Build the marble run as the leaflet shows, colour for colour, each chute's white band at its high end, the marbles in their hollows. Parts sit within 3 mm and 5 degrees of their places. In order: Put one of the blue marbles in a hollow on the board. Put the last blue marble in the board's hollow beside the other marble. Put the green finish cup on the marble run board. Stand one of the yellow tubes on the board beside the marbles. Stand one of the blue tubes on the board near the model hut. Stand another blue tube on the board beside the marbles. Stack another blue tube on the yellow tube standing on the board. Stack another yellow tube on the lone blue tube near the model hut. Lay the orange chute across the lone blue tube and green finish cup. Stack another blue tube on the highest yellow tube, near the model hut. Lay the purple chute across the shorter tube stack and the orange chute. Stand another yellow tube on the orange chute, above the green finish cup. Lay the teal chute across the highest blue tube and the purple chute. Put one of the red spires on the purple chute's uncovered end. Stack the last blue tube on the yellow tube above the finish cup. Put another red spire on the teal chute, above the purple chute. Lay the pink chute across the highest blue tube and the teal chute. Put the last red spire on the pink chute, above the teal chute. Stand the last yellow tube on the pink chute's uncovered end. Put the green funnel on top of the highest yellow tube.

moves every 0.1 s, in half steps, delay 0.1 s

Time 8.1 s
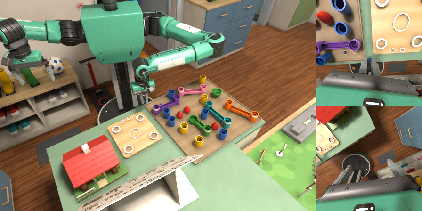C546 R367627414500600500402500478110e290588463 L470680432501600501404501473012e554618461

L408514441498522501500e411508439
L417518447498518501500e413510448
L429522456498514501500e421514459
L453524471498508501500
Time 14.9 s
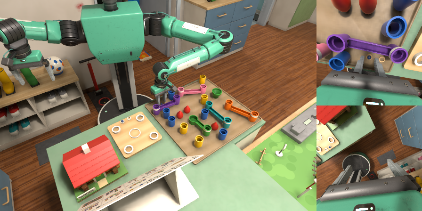C546 R367627414500600500402500478110e290588463 L498696450500600500417500444031e580625491

L501510502
L501516502
L501516502
L501512502
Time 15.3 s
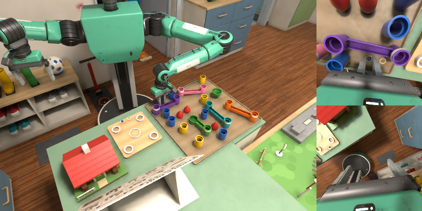C546 R367627414500600500402500478110e290588463 L498699450500600500417500444019e580627490

L500506503
L500502503
hold
L500502503500500500481
hold
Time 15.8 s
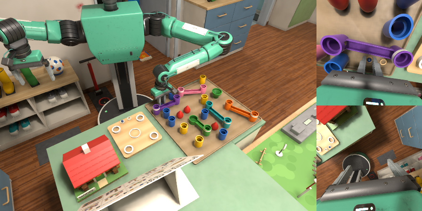C546 R367627414500600500402500478110e290588463 L498700450500600500417500444016e580627490

hold
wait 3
L501484502
L498464501500502500500
L491436494500512500500e498464491
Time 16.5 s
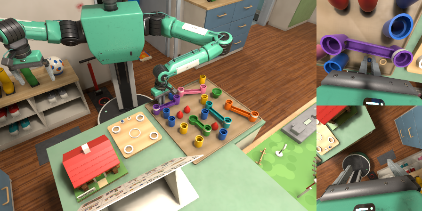C546 R367628414500600500402500478110e290588463 L498699450500600500417500444012e580627490

L479420488500522500500
L458426474500534500500
L437448460500542500500
L423472451500546500500
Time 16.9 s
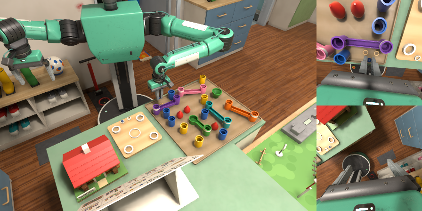C546 R367627414500600500402500478110e290587463 L491684446500600500408500461012e574618481

L416492448500548500500e428490414
L416506448500548500500
L416512448498548501500
L419516449500548503500
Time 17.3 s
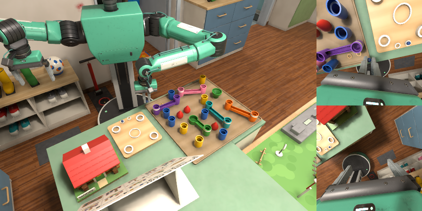C546 R367628414500600500402500478110e290588463 L474683434501600500400501495012e558618464

L420520450498544501500
L429522456498534501500
L442524463498522501500
L465522477498512501500e460512477
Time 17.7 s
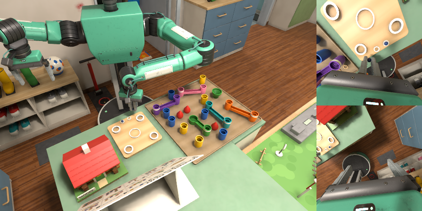C546 R367628414500600500402500478110e290588463 L457687424500600500403500524012e543622454

L483518490e479506488
L496510498
hold
hold
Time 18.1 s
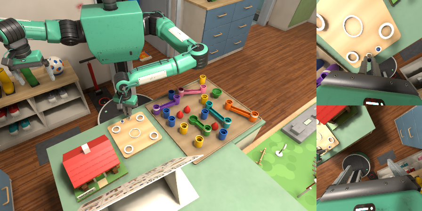C546 R367628414500600500402500478110e290587463 L453691422500600500404500527012e541623452

hold
L500506503
L501516504
L501522504
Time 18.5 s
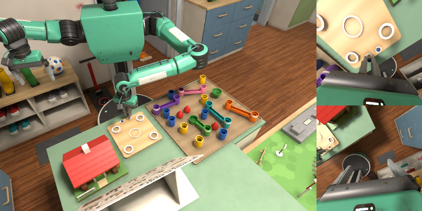C546 R367627414500600500402500478110e290587463 L453692422500600500404500527012e541624452

L502520503
L501514502
L501508502
hold
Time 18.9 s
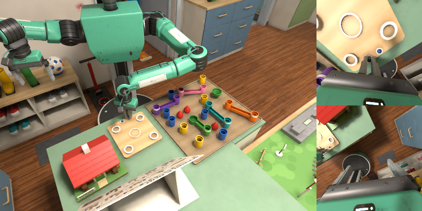C546 R367627414500600500402500478110e290587463 L453696422500600500404500527012e541626452

hold
hold
L501502502
L501506502
L501508502
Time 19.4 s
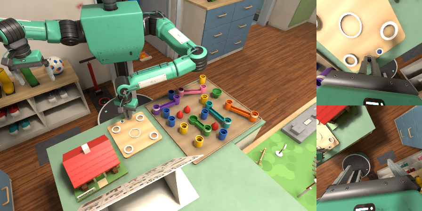C546 R367627414500600500402500478110e290587463 L453697422500600500404500527012e540626452

L501506502
L502504503
hold
hold
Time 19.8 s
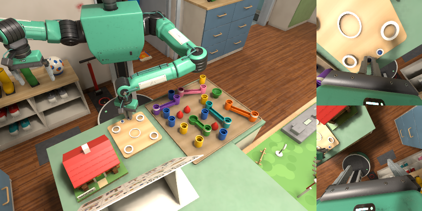C546 R367627414500600500402500478110e290587463 L453698422500600500404500527012e541627452

L501500502
L501500502500500500516
hold
hold
hold
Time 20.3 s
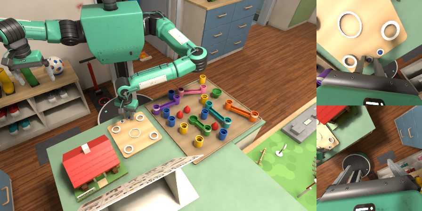C546 R367628414500600500402500478110e290587463 L453698422500600500404500527028e540627452

hold
hold
L501480502
L504460502
L522446499500496500500
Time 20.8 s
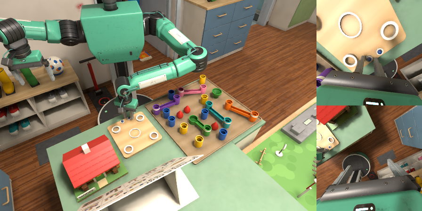C546 R367627414500600500402500478110e290587463 L454694422500600500404500527028e541625452

L545446496500492500500
L573454490500484500500e554468532
L593468487500478500500
L604478484500472500500
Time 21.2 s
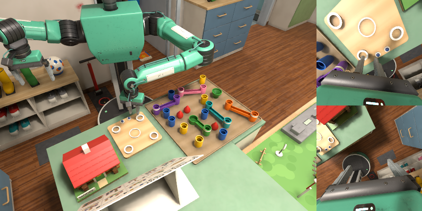C546 R367628414500600500402500478110e290587463 L465685420500600500402500519028e548620456

L605486486502470499505
L606490485502468499500
L606490485500468500510e555494553
L606490485500468500500e550490553
